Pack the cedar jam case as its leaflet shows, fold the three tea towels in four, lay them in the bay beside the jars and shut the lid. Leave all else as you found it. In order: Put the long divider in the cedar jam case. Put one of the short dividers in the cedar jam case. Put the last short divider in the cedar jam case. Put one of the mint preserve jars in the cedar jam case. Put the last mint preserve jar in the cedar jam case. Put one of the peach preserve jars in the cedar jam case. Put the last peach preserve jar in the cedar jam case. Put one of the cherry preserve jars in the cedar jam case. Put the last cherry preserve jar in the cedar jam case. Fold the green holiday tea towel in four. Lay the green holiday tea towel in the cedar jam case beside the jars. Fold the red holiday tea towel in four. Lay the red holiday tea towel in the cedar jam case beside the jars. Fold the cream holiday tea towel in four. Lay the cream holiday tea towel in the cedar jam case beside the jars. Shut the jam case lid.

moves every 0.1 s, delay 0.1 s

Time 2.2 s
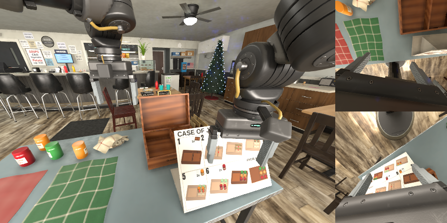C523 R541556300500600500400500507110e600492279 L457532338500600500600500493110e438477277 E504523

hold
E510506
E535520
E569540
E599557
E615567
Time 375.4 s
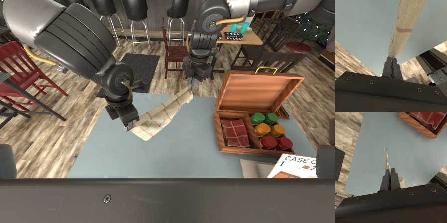C554 R526590346500600500560500420003e579503318 L463594299492600494560500420003e411503314 E500554

R500503500 L500502500
R500507500 L499505501
R499514501 L498509503
R499521502 L497513505e501506504
R498527502 L496517506e502505503
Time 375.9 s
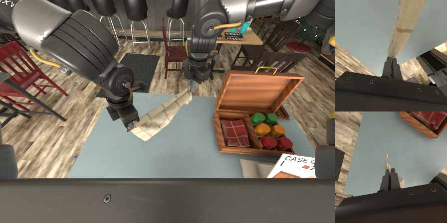C554 R526595347501600500560500420003e578507320 L463597300492600494560500420003e411505315 E500554

R498531502 L495520506e503504503
R498533502 L495521506e501509505
R498533503 L495521507
R496532504 L494522509
R495531505 L492523511
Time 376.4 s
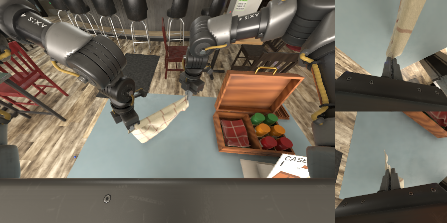C554 R525612348501600500560499420003e576518325 L460608304492600494560500420003e411512318 E500554

R494530506 L490524513
R494529508 L490524514
R493528509 L489524516
R493528509 L488525517501500499500
R492528509 L487525517
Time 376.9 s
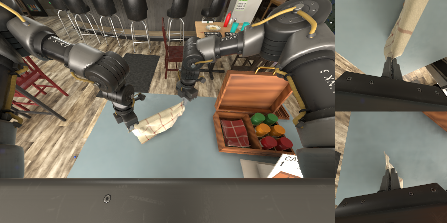C554 R521628352501600500560499420003e570529328 L454622312493600494560499420003e406524321 E500554

R491528510e487518504 L487525517
R491527510 L488524517e490517501
R492525510 L488523516501500500500e491516500
R492523511 L490521515e491515500
R491521512 L491520514501500499500
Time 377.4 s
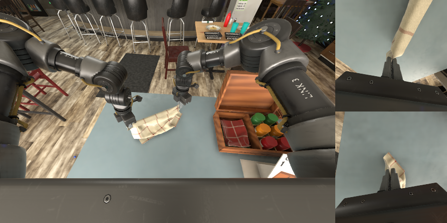C554 R517640357501600499560499420003e562539330 L449632319493600495560500420003e401533321 E500554

R490518512 L491518514e488518499
R490517512 L490517513e489518499
R490517512 L491516512
R490517513 L491516512501500499500
R490517513 L492516512
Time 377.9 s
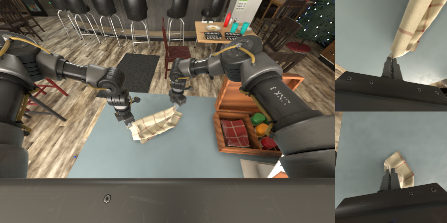C554 R512649364500600499560499420003e553548330 L444642326495600495560499420003e396541321 E500554

R489517513 L492516513
R489517513e480524495 L492516513501500500500
R490517513e480529493 L491516513
R492515511e480526492 L492514511501500499500
R493512509 L494511510
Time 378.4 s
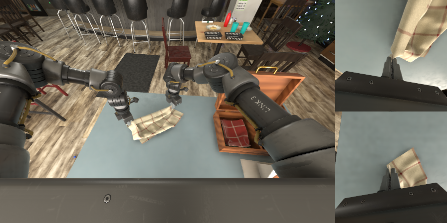C554 R507658370500600499560499420003e542560327 L439650332496600496560500420003e394547320 E500554

R494509506 L496509506
R496505504 L497505503
L499502502
R500501501
hold
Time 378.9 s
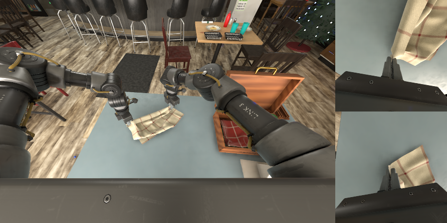C554 R505661372500600500560499420003e536564325 L438653335496600497560500420003e394549320 E500554

hold
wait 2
R500500500500499500504
hold
R500500500500500500508
hold
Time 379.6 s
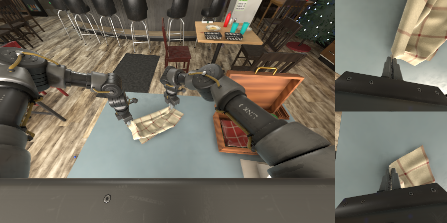C554 R505661372500600500561499421011e536564325 L438653335496600497560500420003e394549320 E500554

hold
hold
R500499500500500500503
hold
hold
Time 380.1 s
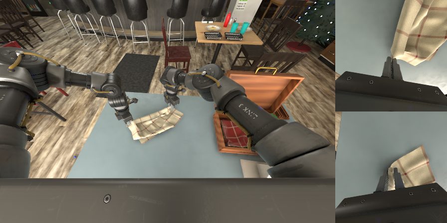C554 R505661372500600500560499420016e536564325 L438653335496600497560500420003e394549320 E500554

R501499500
R501498500
hold
R500499499
hold
hold
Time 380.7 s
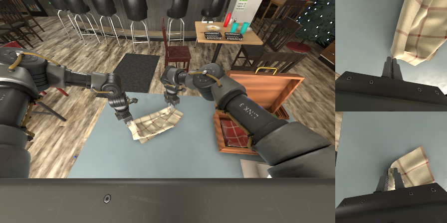C554 R505660372500600500560499420016e537564325 L438653335496600497560500420003e394549320 E500554

hold
R500498500
R499497499
R499496499
R499496498500500500496
R500496499
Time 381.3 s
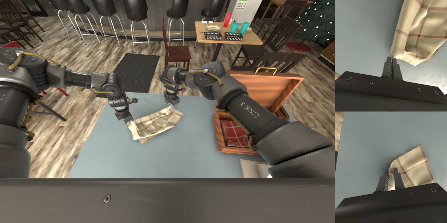C554 R505659372501600500560500420016e537562326 L438653335496600497560500420003e394549320 E500554

R500497499
hold
hold
hold
R500500500500500500497
R500500499500500500504
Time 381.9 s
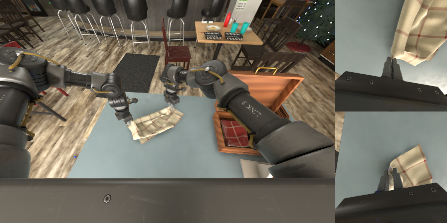C554 R505658372501600500560499420008e538562326 L438653335496600497560500420003e394549320 E500554

hold
R500500500500500501503
hold
R500500500500500500497
hold
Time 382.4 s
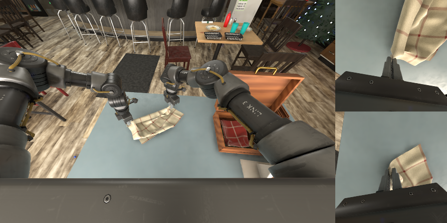C554 R504658371500600500560500420007e538562326 L438653335496600497560500420003e394549320 E500554

hold
R500500500500500500503
hold
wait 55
R501497499 L501498499
R502495498 L502496497
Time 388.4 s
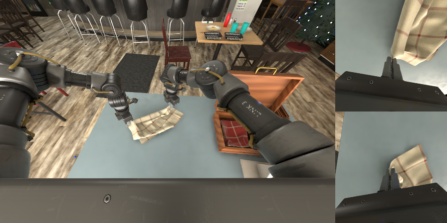C554 R504658371500600500560500420003e538562326 L438653335496600497560500420003e394549320 E500554

R504491497 L503492495
R505487496 L504489493
R505482495 L505486491
R507480493 L507484489
R507479493 L507483489
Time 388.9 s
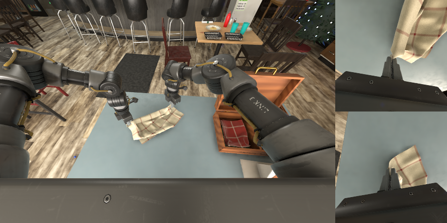C554 R506652370500600500560500420003e545555329 L440648331496600497560500420003e393546320 E500554

R507479493 L507482489
R508479492 L508482489
R507479492 L508482488499500501500e508484502
R508478491 L508481487
R509475490 L509479486
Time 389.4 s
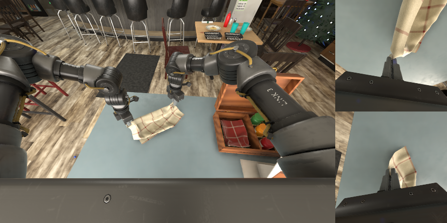C554 R510641366500600500560500420003e555546330 L444639326495600497560500420003e396538320 E500554

R510474489 L511477484
R509473488 L512476484
R510473488 L511475483
R510473488 L511475483499500501500
R510473488 L512475483
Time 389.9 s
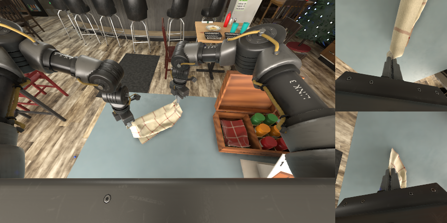C554 R515627360500600500560500420003e565536330 L450625317495600496560500420003e399530320 E500554

R510473487e516472494 L512475483
R510473487e511469493 L511476483
R510472487e513471492 L511476483
R509473488 L511475483499500501500
R510475489 L510476484e512475495
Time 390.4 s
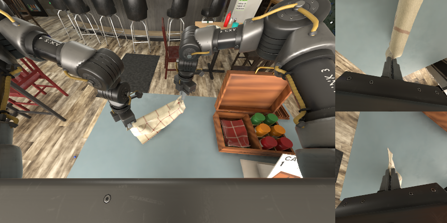C554 R520614354500600500560500420003e572523327 L455614309494600496560500420003e405519319 E500554

R509475490e511477491 L511476486e511475494
R508476491e508473490 L510477487e509477493
R507477490e507476490 L509477487499500500500
R507477491 L507478486499500501500
R507480492 L507480488
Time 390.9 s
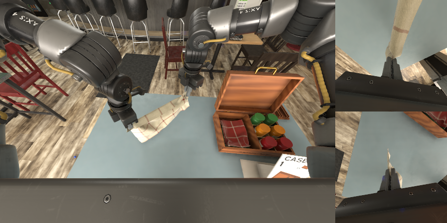C554 R524602349500600500560500420003e577512322 L460602302493600495560500420003e410507316 E500554

R506483494 L507483491
R504488496 L505488494499500500500
R502492497 L503492496
hold
L500499499
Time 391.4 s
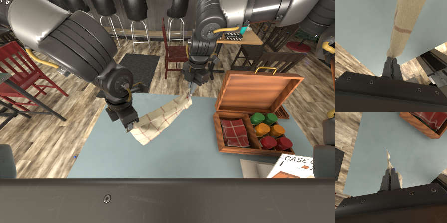C554 R527595346500600500560500420003e580508320 L463595298493600494561500420003e412502313 E500554

hold
hold
L500500500
hold
hold
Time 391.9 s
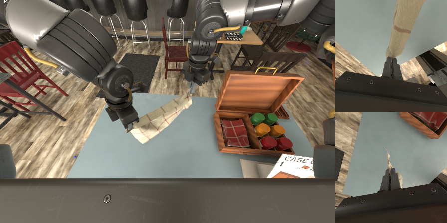C554 R527595346500600500560500420003e580508320 L463595298492600494561500420003e412502313 E500554

hold
hold
hold
hold
hold
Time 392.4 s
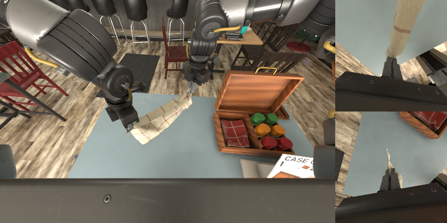C554 R527595346500600500560500420003e580508320 L463595298493600494561500420003e412502313 E500554

hold
hold
hold
R500503501 L499503501
R499507501 L497506503
R498514503 L495512507
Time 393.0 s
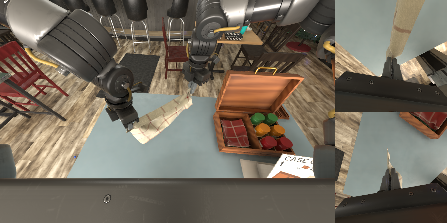C554 R526596347500600500560500420003e579509321 L462596299492600494561500420003e411503314 E500554

R497519504 L493517510
R496525505 L491522513
R495528506 L489525515
R495530506 L488526516
R495531506 L488526516
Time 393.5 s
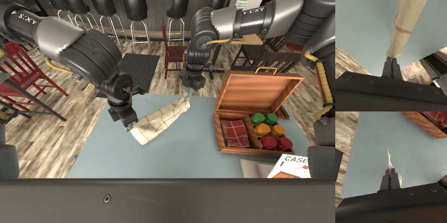C554 R525607349500600499560499420003e576518325 L458606305492600494561500420003e407514318 E500554

R494531507e490518507 L488526516
R494530508 L488525516e490521504
R493530508 L488525517e490519503
R493531509 L488524517e490518502
R492531510 L488524517501500499500
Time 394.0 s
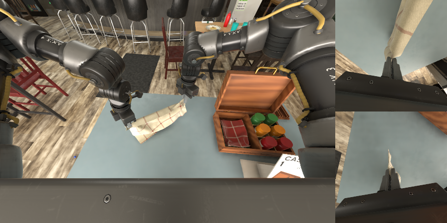C554 R521623353500600499560499420003e570528328 L452619313493600494561500420003e402525320 E500554

R492530510 L488524517
R492529509 L488524517
R492528509 L488523517501500500500
R492525510 L490521515
R491523511 L491519514501500499500
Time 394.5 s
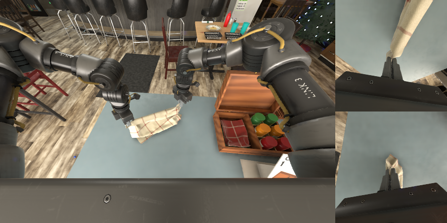C554 R517638358500600499560499420003e563540330 L446631322493600495561500420003e397535320 E500554

R490520511 L492517512501500499500
R490518511 L492516511
R490517512 L493515510
R490518512 L494515510501500499500
R490517512 L494516511
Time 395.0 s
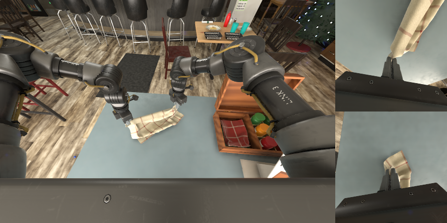C554 R512648364500600499560499420003e553549330 L442640328494600495561500420003e394541320 E500554

R490517512 L493516511
R489517512501500500500 L493516510501500500500e498509500
R490517512 L494515510e498508500
R491516510e479523493 L495513509501500499500e499507499
R493513509e480523493 L495511508
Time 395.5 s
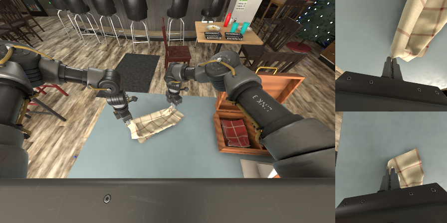C554 R507657370500600500560500420003e542559328 L439648333495600497561500420003e393546320 E500554

R494509506e484518493 L496508506
R496506504500500500505 L498506504
hold
R500501501501500500512
hold
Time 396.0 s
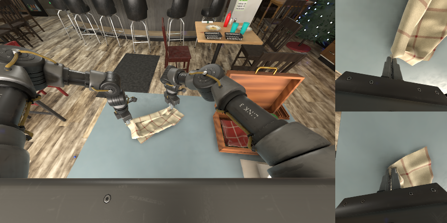C554 R505661372500600500560500420013e537565325 L437651335496600497561500420003e393548320 E500554

R500499500500500500504
hold
hold
R500499500
R501497500
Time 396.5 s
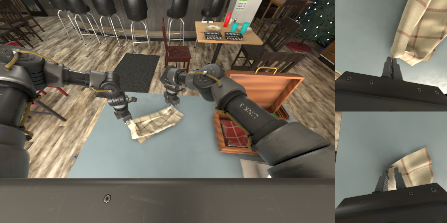C554 R505660372500600500560500420019e537564325 L437651335496600497561500420003e393548320 E500554

R501495500
R500493500
R500493500
R500494500
R500496500
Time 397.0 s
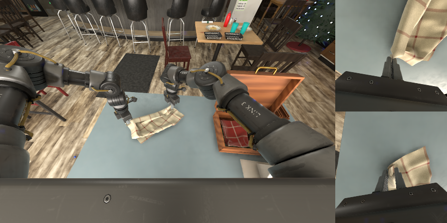C554 R505657372500600500560500420019e538562326 L437651335496600497561500420003e393548320 E500554

hold
hold
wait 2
R500499499500500500494
R500499499500500500490
R500498499
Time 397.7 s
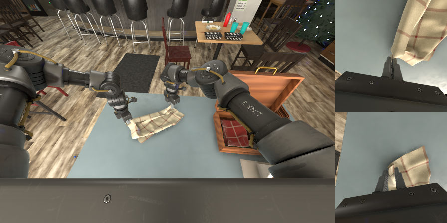C554 R505657372500600500560500420012e538561326 L437651335496600497561500420003e393548320 E500554

R499497499500500500490
R499497499500500500497
R499498499
hold
R500499500500500500505
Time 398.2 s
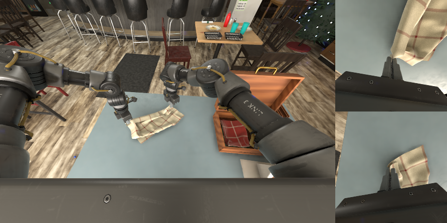C554 R504656372500600500560500420003e538561326 L437651335496600497561500420003e393548320 E500554

R500500500500500500495
R500500500
hold
hold
hold
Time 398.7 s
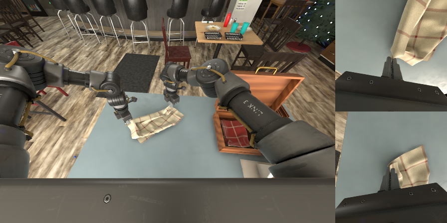C554 R504656372500600500560500420003e538561326 L437651335496600497561500420003e393548320 E500554

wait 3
R501497499 L500498499
R502495499 L501496497
R503490498 L503493495
R503487496 L504490494
R504482495 L505487493
R505480495 L506485491
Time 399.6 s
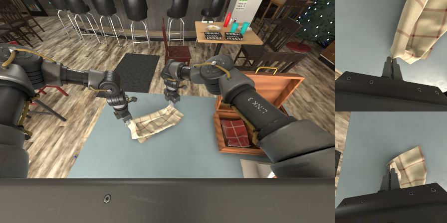C554 R505652371500600500560500420003e543556328 L438648334496600497561500420003e393545319 E500554

R506478495 L507484490
R506478495 L507483489
R506478494 L507483489499500501500
R506478493 L508483489
R507477492 L509482488
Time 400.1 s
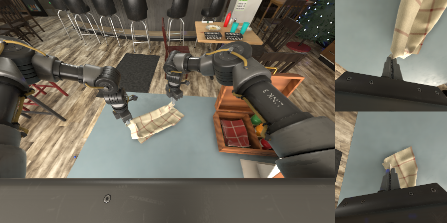C554 R508641368500600500561500420003e551547330 L442640328496600497561500420003e394540320 E500554

R509477490 L510479486
R510477489 L511478484
R511477487 L511477482e508480500
R511476487 L512477482499500501500
R511476487e518476497 L512476482
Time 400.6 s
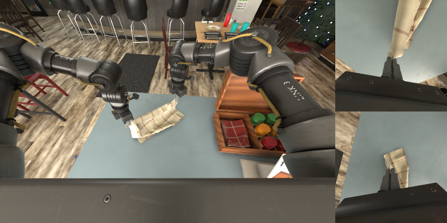C554 R513629363500600500560500420003e562538330 L447629321495600497561500420003e398531320 E500554

R512476487e515473496 L512476482
R512476486e516474495 L512476482
R511476486 L512476482
R511476486 L512476482
R511476487e514478493 L512477483499500501500
